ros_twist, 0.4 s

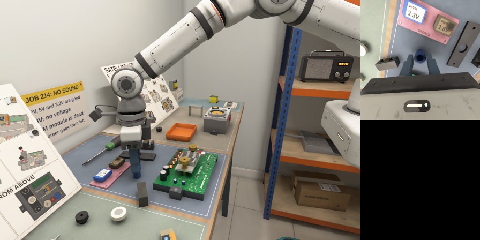R 683 322 42, 0 1 -100, 45 -89 -1, 30. Base. Camera 397 748 357, 32 -88 -35, -94 -34 -1

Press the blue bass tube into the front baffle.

twist: {linear: {x: 0.000, y: 0.000, z: 0.012}, angular: {x: 0.00, y: 0.00, z: 0.00}}
gripper: {position: 0.014}
cmd_vel: {linear: {x: 0.000, y: 0.000}, angular: {z: 0.000}}
